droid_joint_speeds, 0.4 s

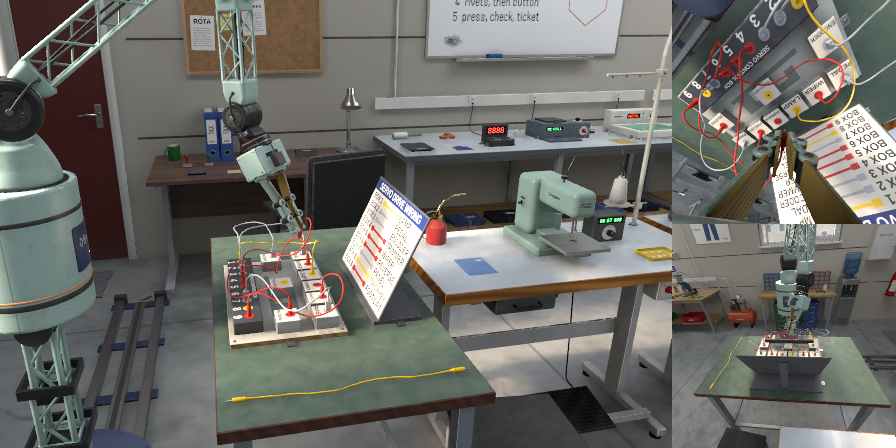R joints -14 47 132 52 -27 8, 699 42 1017, 38 -27 -89, 70 71 8, 10. Torso joints 346. Base. Camera 489 -1459 1556, 20 92 -34, 98 -21 0

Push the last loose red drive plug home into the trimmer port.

[-0.04, 0.46, -0.13, 0.00, -0.67, 0.14, 1.00, 0.000, 0.000, 0.000, 0.000]
